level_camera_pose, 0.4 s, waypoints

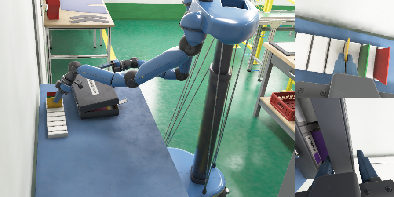R -221 1001 2050, -93 21 -31, -20 -98 -7, 52. L -437 1026 1695, -48 86 -14, -27 0 96, 6. Base. Camera 1102, 4 50 87, 100 -8 0
R445750762407521469480402493052 L391757674452586486473500596006 B500500500

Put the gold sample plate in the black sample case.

L397749668452587486473500596004
